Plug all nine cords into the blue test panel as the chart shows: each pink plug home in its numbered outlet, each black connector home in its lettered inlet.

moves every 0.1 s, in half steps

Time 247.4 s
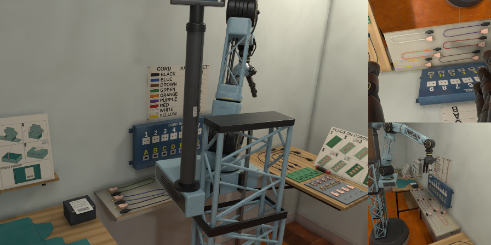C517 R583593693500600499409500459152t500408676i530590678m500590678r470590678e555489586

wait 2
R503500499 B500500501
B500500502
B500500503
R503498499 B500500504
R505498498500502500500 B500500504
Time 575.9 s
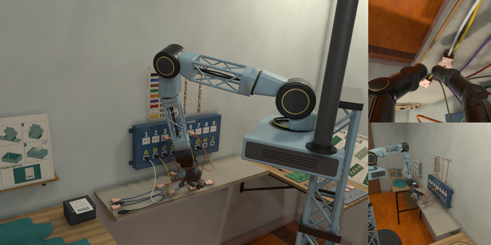C517 R524710647525583549418492556007t500484676i530625657m500514678r470625657e488540586

R471508541t500489500m500511500e488522480
R474506534t500490500m500510500e491520484
R487504520m500506500e497512494
R494502506e500504500
Re501498503
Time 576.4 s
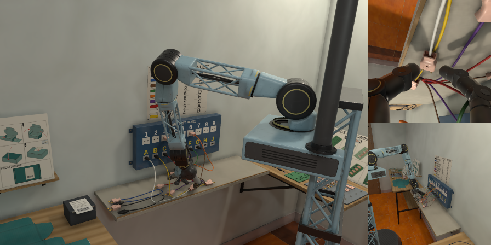C517 R519711655525583549418492556031t500472676i530625657m500526678r470625657e486545582

Re501498503
Re500500500
hold
R500500500501500503500t500499500m500502500
R504504502505500507500t500498500
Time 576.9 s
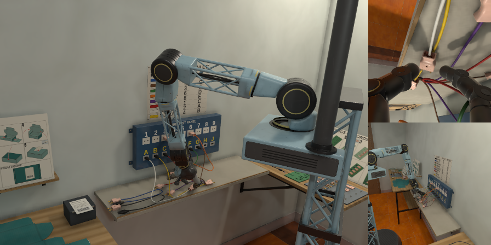C517 R519711654525583549418491556032t500471676i530625657m500526678r470625657e486544583

R506510506509502512500
R506516506510502515500
R503522504508502514500
R502524501506502510500
R500522500
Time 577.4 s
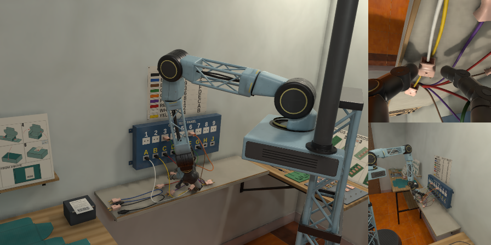C517 R520716656517582555420478556035t500470676i530625657m500528678r470625657e492546598

R498514499
R497514501
hold
Rt500497501
Rt500496502
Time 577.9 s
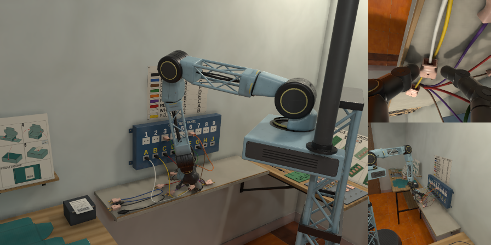C517 R521716655518581555420479556033t500472675i530625657m500528678r470625657e492546597

R497510501496500498500
R497510501493500492500t500495502
R498508499491500488500
R497506496491500491500t500497502m500499500
R497504496496500495500t500502501m500496500
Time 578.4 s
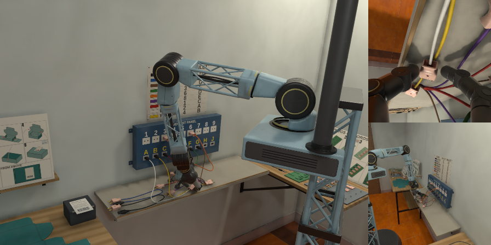C517 R520717655524583550419489557033t500472675i530625657m500528678r470625657e487549588

Rt500503501m500495500
Rt500504500
Rt500504500m500495500
Rt500505500m500495500
hold
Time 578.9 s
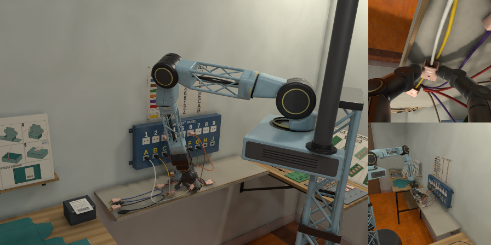C517 R520717655525583550419490557023t500476676i530625657m500522678r470625657e487549586

R497502501t500504500m500495500
Rt500499500m500499500
Rt500507498i500497502m500489496r500497503
Rt500516494i500493506m500476489r500493506
Rt500524490i500493506m500466483r500493506
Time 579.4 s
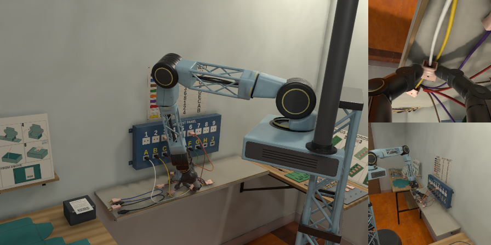C517 R520717655524583550419490557016t500479675i530622659m500518677r470623659e487549586

Ri500492506r500492506
Rt500520491i500492506m500469484r500492506
Rt500514495i500492506m500476490r500492506
Rt500508497i500492505m500484494r500492505
Ri500492505r500492505
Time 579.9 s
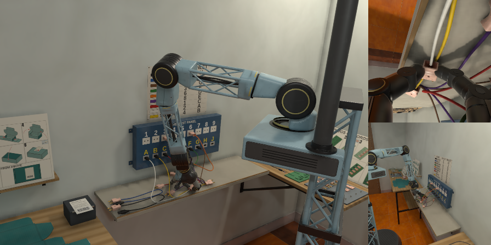C517 R520717655524583550419489557015t500480675i530611668m500518678r470611668e487549586

Rt500509497i500492505r500492505
Ri500492505r500492505
Ri500492504r500492505
R500500500i500493504r500493503
R503488490
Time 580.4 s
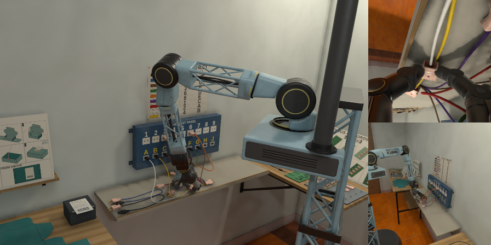C517 R520717655524583550419489557015t500480675i530599674m500518678r470599675e487549586

R504472480i500496502r500497501
R505466475r500497501
R504468477
R503480486
R503492495
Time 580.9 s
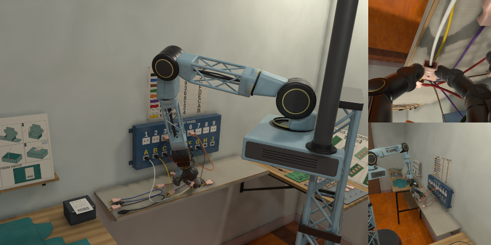C517 R521709650524583550419489557015t500480675i530595677m500518678r470595676e487541584

hold
hold
R500500500
hold
hold
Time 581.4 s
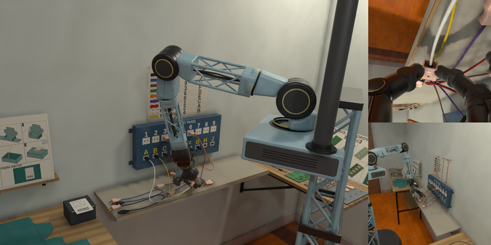C517 R521709650524583550419489557015t500480675i530595677m500518678r470595676e487541583

R501480482494494494500
R502460463491488488500
R502448451490484485500t500511496m500482493e485464419
R506450453490484485500t500513495m500479491e497454443
R505448457488482484500t500515494m500476489e514436487
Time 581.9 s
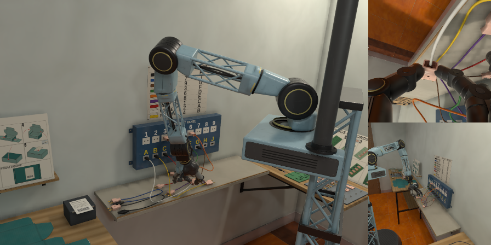C517 R521698640527584546412503547015t500480675i530595677m500518678r470595676e485533571

R501440457486476483500t500517493m500473487e529416514
R493430459489472483500t500519492m500470485
R483432477492468486500t500521491m500467483
R471438498494466490500
R462444520497464494500
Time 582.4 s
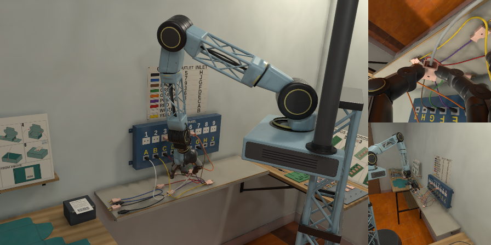C517 R516681634524585547403517519014t500481675i530595677m500518678r470595676e492512570

R456448530499462497500m500466483
R454450534500462500500
R452452533500462500500e523456504
R455450537500462500500e531454519
R454450538500462500500e540450536
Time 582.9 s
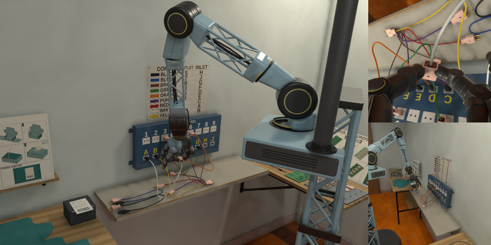C517 R504669642509585551403518487014t500481675i530595677m500518678r470595676e499499570

R452450537502464501500
R453450536502464501500
R453450536499462502500
R454452538499462502500
R451456544501462503500
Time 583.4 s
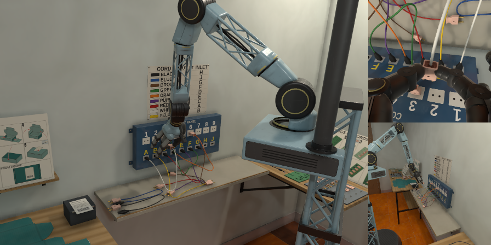C517 R490655653489586551415518451014t500481675i530595676m500518678r470595676e511487581

R449466547502466501500
R453492547500478500500
R459514546499488502500
R468526542e498530545
R478524531e494528531
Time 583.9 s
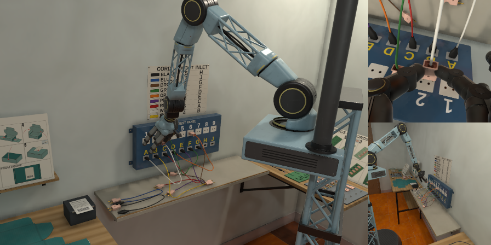C517 R479656665481586548423518439014t500481675i530595676m500518678r470595676e515488591

R490512515e498516517
Re501504507
Rt500515494i500499500m500474488r500499501
R502500501t500510497i500497501m500482493r500497502
Rt500508497i500498501m500484494r500498501
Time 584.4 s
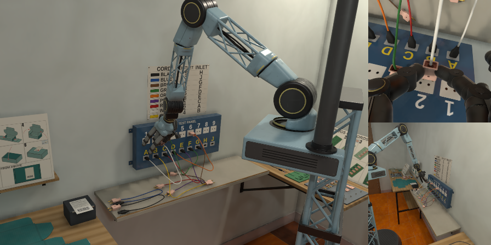C517 R478656666481585548423517439014t500480675i530593677m500518678r470594677e514490593

Rt500509497i500499500r500499500
Ri500501499r500501499
hold
hold
hold
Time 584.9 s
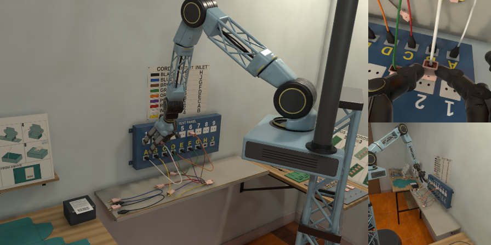C517 R478657666481585548423517439015t500480676i530593676m500518678r470594676e514490593

hold
hold
R498498508
R496498516501502498500
R496498520
R492500518
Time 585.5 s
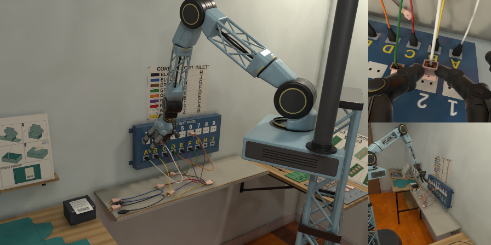C517 R478656669482585549423518439015t500480676i530594676m500518678r470594676e513491592

R494500515
R497500510
R496500507
R494498506
R493500508
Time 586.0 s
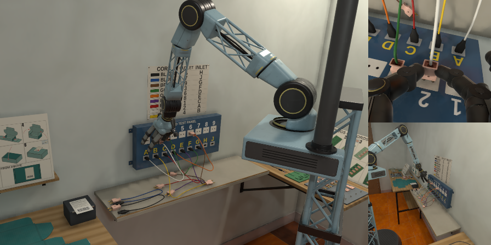C517 R476656672482585549423518439015t500480676i530594676m500518678r470594676e512493593

R495500509
hold
Rt500512496i500501500m500481492r500501500
Rt500514495m500477490
Rt500516493m500474488
R498500504t500519492m500469485
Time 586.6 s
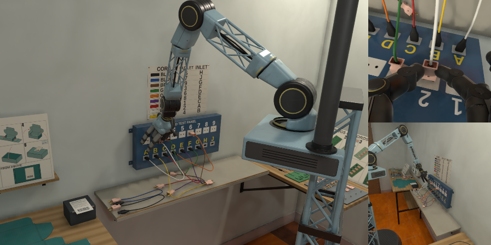C517 R475656673482585549423518439015t500480675i530595676m500518678r470595676e512493593

R493500508t500521490m500466482
R491500513
R489500517
R491502516t500520491
R489502519
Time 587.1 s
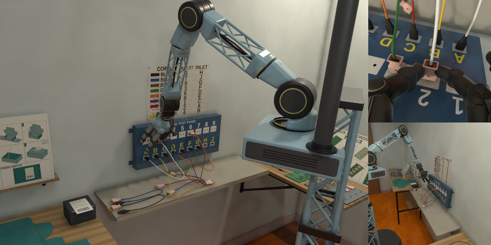C517 R474656674482586548423518439014t500481675i530595676m500518678r470595676e512494593

R487502520
R487502520
hold
R496502511
R498500508
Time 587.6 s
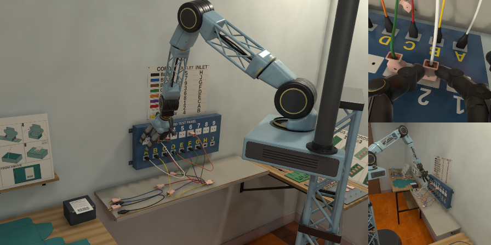C517 R473656675482586548423518439014t500481675i530595676m500518678r470595676e511495593

hold
hold
R499502506501500498500t500510496m500482493
R500502504t500501500m500499500
Rt500499500m500501500
